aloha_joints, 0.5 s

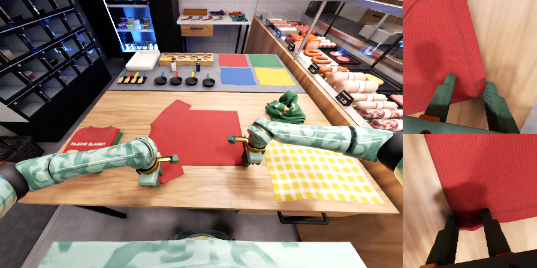R joints 75 44 -96 108 -139 89 -47, 423 -192 814, 1 1 -100, 100 -2 1, 30. L joints 55 46 -79 124 90 -107 19, 339 173 814, -1 -1 -100, -100 1 1, 37. Torso joints 322. Base. Head 0 52. Camera 147 0 1352, 62 0 -78, 0 -100 0
[0.966, 0.804, -1.385, 2.160, 1.569, -1.876, 0.336, 0.34, 1.315, 0.772, -1.674, 1.890, -2.429, 1.553, -0.817, 0.27, 0.322, 0.000, 0.000, 0.000, 0.002, 0.901]

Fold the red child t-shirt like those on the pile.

[0.965, 0.801, -1.386, 2.151, 1.575, -1.874, 0.330, 0.22, 1.313, 0.769, -1.675, 1.885, -2.426, 1.552, -0.819, 0.18, 0.322, 0.000, 0.000, 0.000, 0.005, 0.901]
